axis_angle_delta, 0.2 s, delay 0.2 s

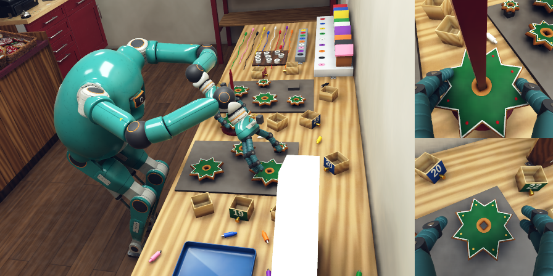R 764 -396 84, 58 -30 -75, -40 -92 6, 111, tips 0 -65 145, 12 64 147, -12 64 147. L 602 -104 48, 67 -27 -69, -42 -91 -5, 97, tips 0 57 146, 12 -53 147, -12 -61 146. Base. Camera 920 -1399 866, -27 79 -56, 96 23 -14

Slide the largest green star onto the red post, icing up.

right position: 0.0 0.0 0.0; gripper: 11.1; thumb: 0.0 0.0 0.0; index: 0.0 0.0 -0.1; middle: 0.0 0.0 -0.1
left position: 0.0 -0.1 0.0; gripper: 10.8; thumb: 0.0 0.7 0.0; index: 0.0 -0.8 0.0; middle: 0.0 -0.7 0.0
base: 0.0 0.0 0.0
